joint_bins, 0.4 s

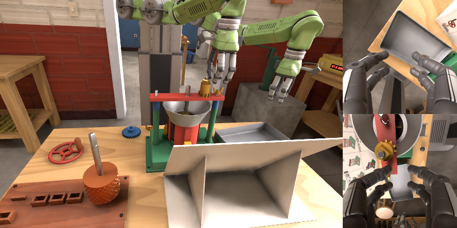R joints -40 26 49 34 125 141 -15, 498 153 305, -1 -1 -100, -100 -1 1, 29, tips 19 -23 146, 18 23 146, -18 23 147, -18 -23 146. L joints 31 -5 66 43 133 131 -128, 473 433 220, 0 0 -100, 65 -76 0, 43, tips 18 30 147, 18 -29 146, -18 -29 146, -18 29 147. Torso joints 798. Base. Camera 1051 -90 490, -85 14 -50, 13 99 5

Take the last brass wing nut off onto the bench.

133 147 109 122 136 117 132 59 128 128 128 128 128 128 128 128 128 128 128 128 128 128 128 128 128 128 128 85 128 128 128 128 128 128 128 128 128 128 128 128 128 128 128 128
